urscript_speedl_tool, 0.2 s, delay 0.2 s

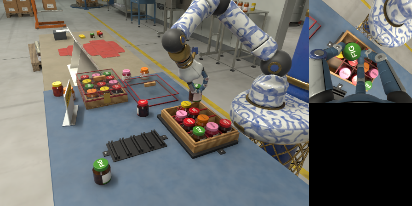R 183 387 801, 48 81 33, 56 0 -83, 25, tips 0 -48 146, 6 4 145, -5 4 144. Base. Camera 545, 1 49 87, 100 -2 0

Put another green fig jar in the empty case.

speedl(in_tool([0.003, 0.096, 0.086, 0.64, -0.01, -0.85]), a=5)
rq_move(216)
set_thumb([0.000, 0.000, 0.000])
set_index([0.000, 0.000, 0.000])
set_middle([0.000, 0.000, 0.000])
set_base([0.000, 0.000, 0.00])
